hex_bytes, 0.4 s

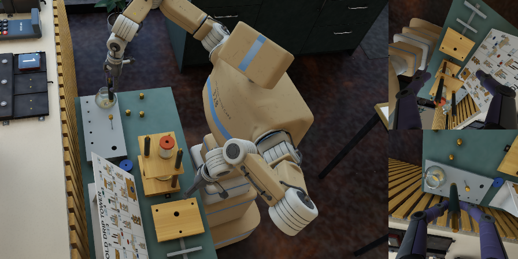R -192 1203 980, -17 98 -7, 46 1 -89, 15, tips 0 -14 145, 0 17 146. L 156 1119 512, -12 98 13, -72 0 -69, 90, tips 0 54 146, 0 -53 147. Base. Camera 1436, 11 83 55, 99 -13 0

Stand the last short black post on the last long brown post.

A36BDA67C8227F88F3FF380080080080080080080580080080080080047F800800800800800800800800800
